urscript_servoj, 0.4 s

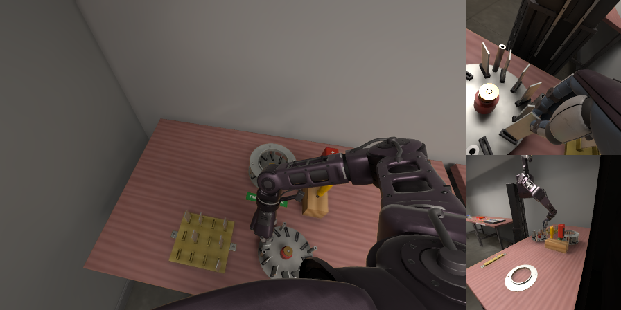R joints 52 46 -103 101 89 -64 -92, 254 -163 117, -3 -17 -98, -82 56 -7, 0, tips 13 34 104, 20 45 105, 6 44 105, -9 35 47, -18 35 43. Torso joints 908. Base. Head -14 56. Camera 120 -19 796, 54 -13 -83, -23 -97 0
servoj([0.9038, 0.8090, -1.8012, 1.7603, 1.5579, -1.1204, -1.6073])
rq_move(255)
set_thumb([0.013, 0.034, 0.104])
set_index([0.020, 0.045, 0.105])
set_middle([0.006, 0.044, 0.105])
set_ring([-0.009, 0.035, 0.047])
set_little([-0.018, 0.035, 0.043])
set_torso([0.908])
set_base([0.000, 0.000, 0.0000])
set_head([-0.2361, 0.9860])

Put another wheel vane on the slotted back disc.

servoj([0.8766, 0.7867, -1.8018, 1.7106, 1.5491, -1.0995, -1.6330])
set_thumb([0.015, 0.047, 0.099])
set_index([0.019, 0.039, 0.103])
set_middle([0.005, 0.038, 0.101])
set_ring([-0.009, 0.036, 0.047])
set_little([-0.018, 0.034, 0.044])
